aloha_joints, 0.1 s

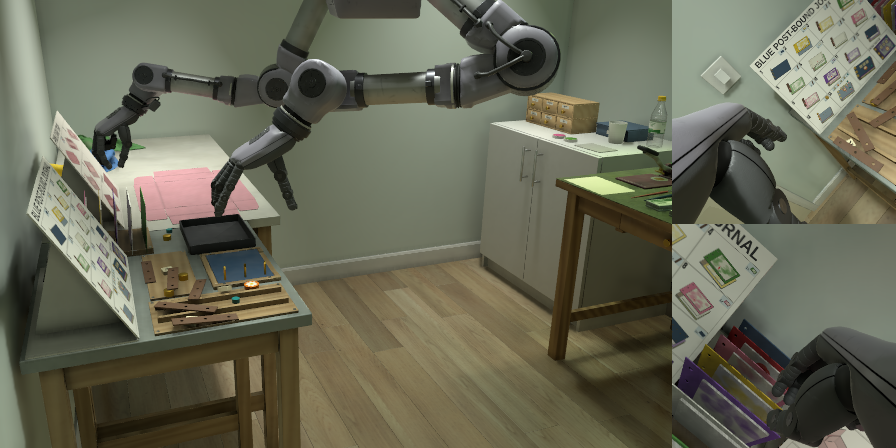R joints 20 3 80 19 -64 -26, 592 -252 201, 3 1 -100, 92 38 3, 13, tips 15 33 125, 22 61 125, 5 61 125, -11 40 66, -27 38 59. L joints -56 25 143 -1 -51 26, 217 314 266, 0 0 -100, -100 0 0, 96, tips 15 12 123, 26 -105 124, 5 -106 125, -16 -106 122, -40 -102 103. Torso joints 784. Base. Camera 161 1346 595, -7 -94 -33, -100 7 0
[-0.969, 0.445, 2.498, -0.025, -0.888, 0.460, 1.00, 0.015, 0.012, 0.123, 0.026, -0.105, 0.124, 0.005, -0.106, 0.125, -0.016, -0.106, 0.122, -0.040, -0.102, 0.103, 0.345, 0.057, 1.395, 0.329, -1.123, -0.446, 0.14, 0.015, 0.033, 0.125, 0.022, 0.061, 0.125, 0.005, 0.061, 0.125, -0.011, 0.040, 0.066, -0.027, 0.038, 0.059, 0.784, 0.000, 0.000, 0.000]

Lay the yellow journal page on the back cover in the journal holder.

[-0.968, 0.445, 2.499, -0.024, -0.889, 0.459, 1.00, 0.015, 0.012, 0.123, 0.026, -0.105, 0.124, 0.005, -0.106, 0.125, -0.016, -0.106, 0.122, -0.040, -0.102, 0.103, 0.397, 0.046, 1.277, 0.294, -1.026, -0.396, 0.14, 0.015, 0.032, 0.125, 0.022, 0.062, 0.126, 0.005, 0.061, 0.125, -0.011, 0.040, 0.066, -0.027, 0.038, 0.060, 0.784, 0.000, 0.000, 0.000]
